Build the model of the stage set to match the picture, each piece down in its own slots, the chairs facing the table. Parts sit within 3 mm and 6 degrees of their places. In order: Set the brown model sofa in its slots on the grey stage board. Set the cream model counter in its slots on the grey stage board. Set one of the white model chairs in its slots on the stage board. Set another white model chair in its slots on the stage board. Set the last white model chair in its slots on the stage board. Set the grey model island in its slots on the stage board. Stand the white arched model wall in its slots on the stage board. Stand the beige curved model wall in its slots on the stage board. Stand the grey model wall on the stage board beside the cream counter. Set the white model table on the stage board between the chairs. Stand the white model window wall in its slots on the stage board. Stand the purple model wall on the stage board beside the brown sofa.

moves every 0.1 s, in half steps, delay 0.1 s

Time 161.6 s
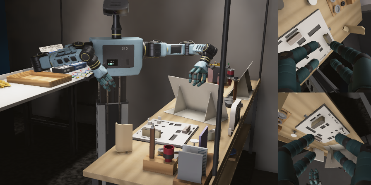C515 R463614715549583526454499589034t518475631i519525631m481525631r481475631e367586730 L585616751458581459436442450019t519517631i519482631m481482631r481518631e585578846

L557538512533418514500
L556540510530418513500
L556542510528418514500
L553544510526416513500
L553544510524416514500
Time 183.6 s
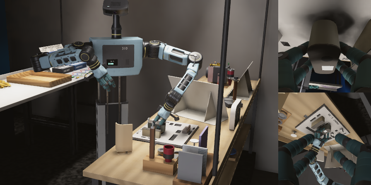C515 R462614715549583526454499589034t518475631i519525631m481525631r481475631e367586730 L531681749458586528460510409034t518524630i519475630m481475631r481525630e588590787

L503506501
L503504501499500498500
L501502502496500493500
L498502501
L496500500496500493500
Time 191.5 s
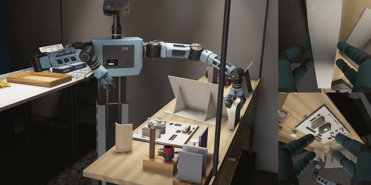C515 R463614715549583526454499589034t518475631i519525631m481525631r481475631e367586730 L659661793511597522410500543038t518527631i519473631m481472632r481528631e593580821

Lt500492498i500513496m500513496r500487496
Lt500482493i500529488m500528488r500473488
Lt500472486i500541477m500540477r500460477
Li500541476m500540476r500460476
L496492502
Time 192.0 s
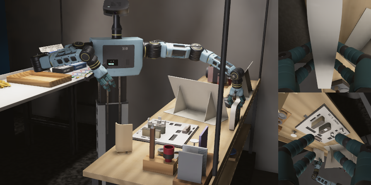C515 R463614715549583526454499589034t518475631i519525631m481525631r481475631e367586730 L659661793511597522410500543024t518520630i519479631m481480631r481520630e593580821

L496476502
L496458500
L493440492500492500500
L488430479500480500500
L473428455499462498500
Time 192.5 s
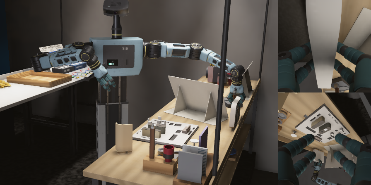C515 R463614715549583526454499589034t518475631i519525631m481525631r481475631e367586730 L659655792511597522409501542024t518520630i519479631m481480631r481520630e593579823

L454434429499448498500
L431444412499434498500
L416454409499426498500
L401462415499420498500
L391468425500418500500
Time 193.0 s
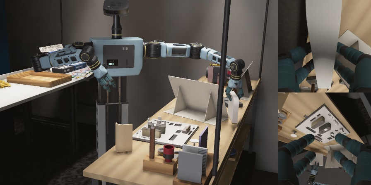C515 R463614715549583526454499589034t518475631i519525631m481525631r481475631e367586730 L649644778503597524400502506024t518519630i519479631m481480631r481520630e593578820

L385472435500416500500
L381476445500416500500
L379480450500414500500
L380482456502414499500
L382486460502414499500
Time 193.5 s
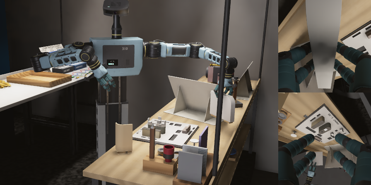C515 R463614715549583526454499589034t518475631i519525631m481525631r481475631e367586730 L627640766492597522412504453024t518519630i519479631m481480631r481520630e593577820

L383488462500412500500
L386492462500412500500
L387492464501412502500
L389496465501412502500
L391498464501412502500
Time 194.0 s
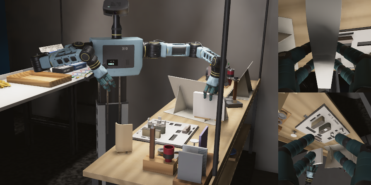C515 R463614715549583526454499589034t518475631i519525631m481525631r481475631e367586730 L606638758483597515452505413024t518519630i519479631m481480631r481520630e593577823

L396500464501412502500
L397502463501410502500
L400504464501410502500
L400508464501410502500
L402510463501412502500
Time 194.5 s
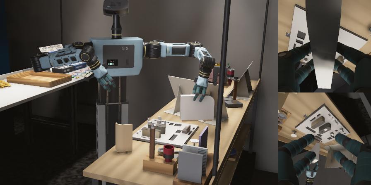C515 R463614715549583526454499589034t518475631i519525631m481525631r481475631e367586730 L587639750478597504508506401024t518519630i519479631m481480631r481520630e593577824

L405514463501412502500
L408518461502412504500
L412524464502410504500
L416530464500412504500
L423536467499414503500e506504469
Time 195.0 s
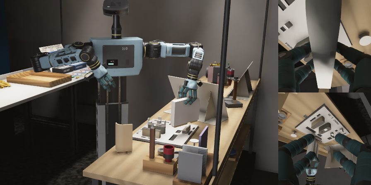C515 R462614715549583526454499589034t518475631i519525631m481525631r481475631e367586730 L570642743479597492562507422024t518519630i519479631m481479631r481520630e593577822

Re499496498 L437540473499422503500e503500469
L451544481499432503500e504502470
L471546489499452503500e502504478
L482544496499470503500e502504483
L494532501
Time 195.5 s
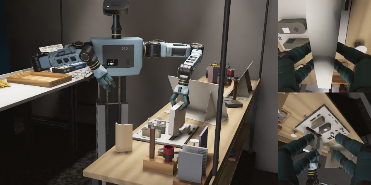C515 R462614715549583526454499589034t518475631i519525631m481525631r481475631e367585730 L560650738483597484590508457024t518519630i519479631m481479631r481520630e593578817

hold
L497506504500498500500
hold
hold
hold
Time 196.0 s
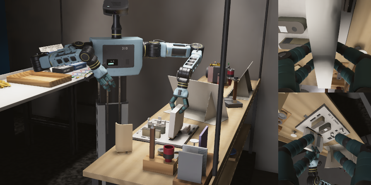C515 R462614715549583526454499589034t518475631i519525631m481525631r481475631e367585730 L559654738484597483592509461024t518519630i519479631m481479631r481520630e593578816

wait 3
L501498502
hold
hold
L499498503
hold
hold
L499500503
L499504503499500503500
L501510502
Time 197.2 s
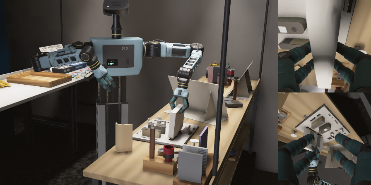C515 R462614715549583526454499589034t518475631i519525631m481525631r481475631e367585730 L560654738484597483592509461024t518519630i519479631m481479631r481520630e593578816

L499512503500500504500t500475488i500541475
L498512501
L496508497
L495504496
L496502497498500501500
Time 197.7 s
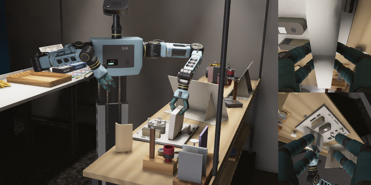C515 R462614715549583526454499589034t518475631i519525631m481525631r481475631e367585730 L560656737482597483591511461024t518519630i519479631m481480631r481520630e593579816

L499502503496500500500
L503500505
L505500504
L506498503498500501500
L507500501
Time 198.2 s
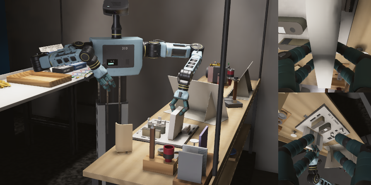C515 R462614715549583526454499589034t518475631i519525631m481525631r481475631e367585730 L560657737481596481591510461024t518519630i519479631m481480631r481520630e593579816

L504500503499500498500
L497502504497500495500
L490502508496500493500
L489504508495500491500
L486504508497500490500
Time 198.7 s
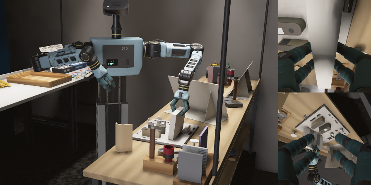C515 R462614715549583526454499589034t518475631i519525631m481525631r481475631e367585730 L560657738482596481591509460024t518519630i519479631m481480631r481520630e593579817

L486504508497500490500
L486506508497500490500
L488506507496500493500
L491506505
hold
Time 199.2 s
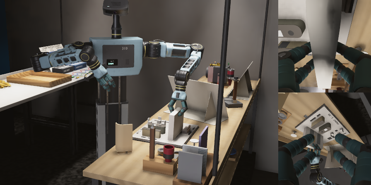C515 R462614715549583526454499589034t518475631i519525631m481525631r481475631e367585730 L558659739488597478592503460024t518520630i519479631m481480631r481520630e593579817

hold
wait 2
Lt500487495i500523490m500522491r500478491
Lt501500500i500501500m500499500r500500501
L499498503t500502500i500498500m500498500r500502500
Lt500504500i500496500m500496500r500504500
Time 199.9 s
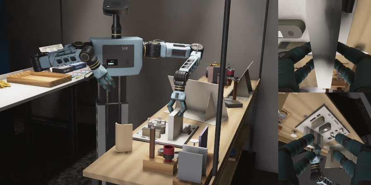C515 R462614715549583526454499589034t518475631i519525631m481525631r481475631e367585730 L558659739489597478592502460027t519521630i519478631m481478631r481521631e593579817

Lt500507500i500493500m500493500r500507500
L499494503t500508501i500493500m500493500r500508500
L500480504t500505501i500495500m500495500r500505500
L501462506i500498500m500498500
L503434510
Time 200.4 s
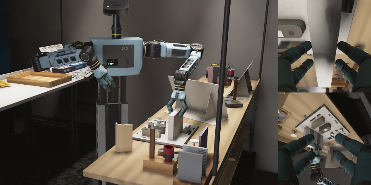C515 R462614715549583526454499589034t518475631i519525631m481525631r481475631e367585730 L558658739489597478592502460042t519529631i519471631m481471631r481529631e593579817

L505410513
L501392511
L498386505
L495396496
L492412490
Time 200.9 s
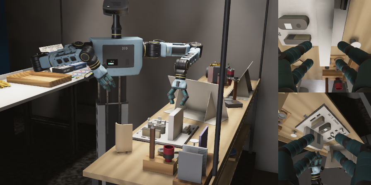C515 R462614715549583526454499589034t518475631i519525631m481525631r481475631e367585730 L558640740489597477592501460043t519530631i519471631m481471631r481529631e593577823

L492442490
L494468494
hold
hold
hold
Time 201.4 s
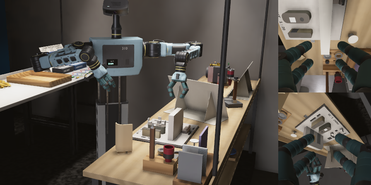C515 R462614715549583526454499589034t518475631i519525631m481525631r481475631e367585730 L557631739489597478592501460043t519530631i519471631m481471631r481529631e593576822

hold
B500499502
B502496508
B505491518
B507486529
B509481539
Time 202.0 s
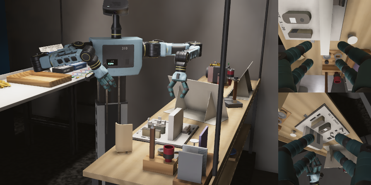C515 R464614714549583527452500588034t518475631i519525631m481525631r481475631e367585726 L558631740489597477593502462043t519530631i519471631m481471631r481529631e591576824

L496498500 B512477548
B515473556
B517469563
B518466570
B520464576
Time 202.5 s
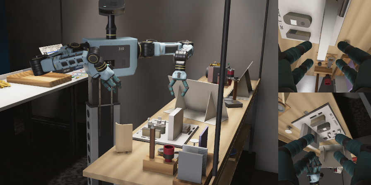C515 R471614706543583535438499578034t518475631i519525631m481525631r481475631e375585701 L560631748493597476598502479043t519530631i519471631m481471631r481529631e578576836

B521462580
B523461583
B523460585
B523459585
B523459585
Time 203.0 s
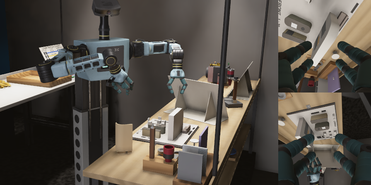C515 R487614695531583546418500557034t518475631i519525631m481525631r481475631e395585664 L559631761500597475600502508043t519530631i519471631m481471631r481529631e552576851

R496498502499500498500 B523461583
B522462580
B520464576
B518467571
B516470564
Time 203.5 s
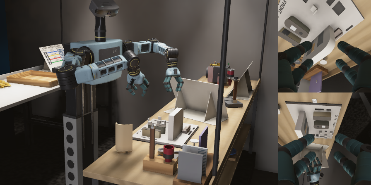C515 R505614690517583553405500531034t518475631i519525631m481525631r481475631e426585633 L555631774508597476593502536043t519530631i519471631m481471631r481529631e522576858

B515473556
B513476548
B510481539
B507486529
B504491519
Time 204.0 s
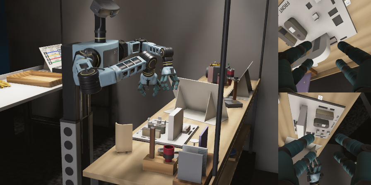C515 R517614689507583555401500512034t518475631i519525631m481525631r481475631e451585619 L551631781512597478584502554043t519530631i519471631m481471631r481529631e502576858

B502495509
hold
hold
hold
hold
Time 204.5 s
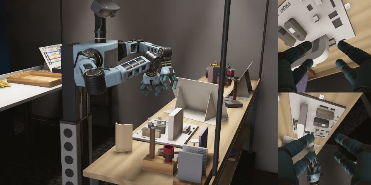C515 R519614690505583555400500509034t518475631i519525631m481525631r481475631e456585616 L549631783513597479582502557043t519530631i519471631m481471631r481529631e498576857

hold
R497500499
hold
hold
R496482493500504500500 L492484493502508499500t500495500i500505500m500505500r500496500
R493464483500506500500 L485470481503518501500
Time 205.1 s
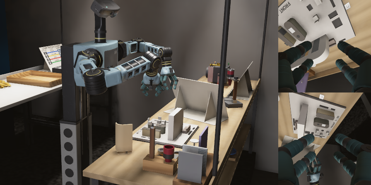C515 R519614689505583555400500509034t518475631i519525631m481525631r481475631e456585616 L550631783513597479582502556042t519529631i519471631m481471631r481529631e498576857

R488442466500512500500 L472462454505532502500t500495500r500495500
R477428446500516500500 L460462426508544502500t500495500i500505500m500505500r500496500
R464424422500520500500 L446468397508554502500i500504500m500504500r500496500
R450428397500524500500 L435476378506564503500t500496499i500505499m500505499r500495499
R439446381500526500500 L430486368506568503500t500490497i500515496m500515496r500485496
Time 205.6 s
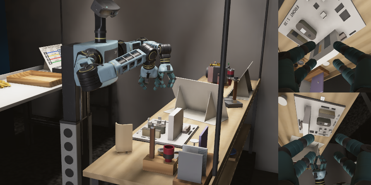C515 R516603681510583555402500518034t518475631i519525631m481525631r481475631e450581614 L544625772507598480594501535028t519522631i519478631m481478631r481523631e506574853

R431464374502526499500 L428494361506570506500t500497499i500504499m500504499r500497499e612478393
R429484379503524501500 L427500360503572505500t500502501i500498501m500498501r500502501e607482380
R431498392503522501500 L427504360501572506500e598484366
R442506411501518502500 L428510361499572507500
R454512432501516502500 L427514362498572508500
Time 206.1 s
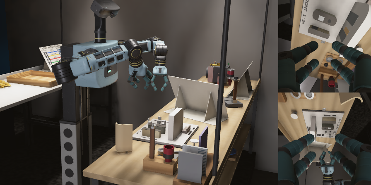C515 R505597658520582553406500534034t518475631i519525631m481525631r481475631e424574613 L530624745495599484599503489023t519520631i519481631m481481631r481520630e527571833

R470510457 L428520364495572507500
R483506477 L428524364493572508500
L428528364490570508500
L428530364489570508500
L427536367487570509500
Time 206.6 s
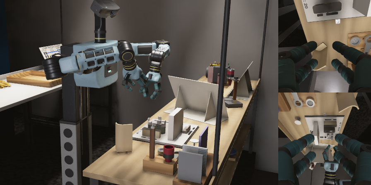C515 R500599650522582552408500539034t518475631i519525631m481525631r481475631e414571616 L517628719482598488583508445025t519521631i519480631m481480631r481521631e538573804

L426540369484570509500
L426548374482568510500
L427556380482566510500
L432562396482560510500
L439566415482554508500
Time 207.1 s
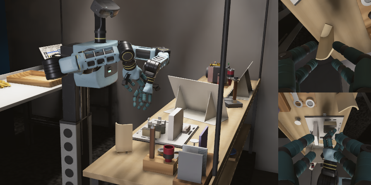C515 R500599650522582552408500539034t518475631i519525631m481525631r481475631e414571616 L503637694470595491550507413025t519521631i519479631m481479631r481521631e537581777

L451564440483544507500
L463556461487536505500
L478540480490522503500
hold
hold
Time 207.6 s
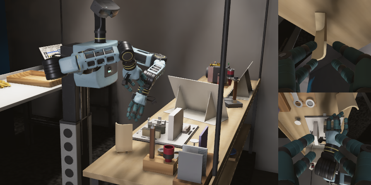C515 R500599650522582552408500539034t518475631i519525631m481525631r481475631e414571616 L495647684464593492525501403025t519521631i519479631m481479631r481521631e530589763

hold
hold
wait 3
R498498505 L500498504
R499498507
hold
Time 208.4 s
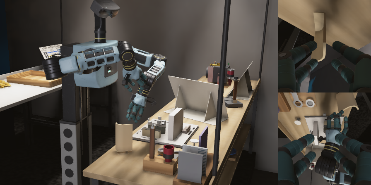C515 R500599650522582552408500539034t518475631i519525631m481525631r481475631e414571616 L495648683464593491524500403025t519521631i519479631m481479631r481521631e530590763

hold
L499500503
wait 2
L491516500
L484534500
L477550499
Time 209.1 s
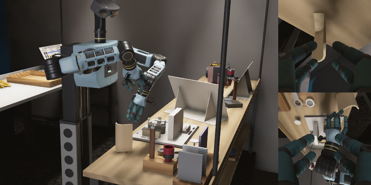C515 R500599651522582552408500539034t518475631i519525631m481525631r481475631e414571616 L494649683464593491524500403025t519521631i519479631m481479631r481521631e530590763

L474558498
L477552499
L481542499497500499500
L487528501
hold
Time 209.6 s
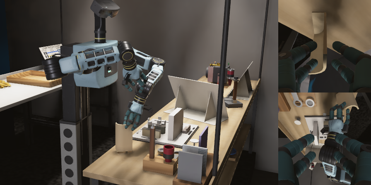C515 R500599651522582552408500539034t518475631i519525631m481525631r481475631e414571616 L490659683464593491524500403025t519521631i519479631m481479631r481521631e528594761

hold
hold
hold
Lt500495500i500505500m500505500r500496500
hold
Lt500495500i500505500r500496500
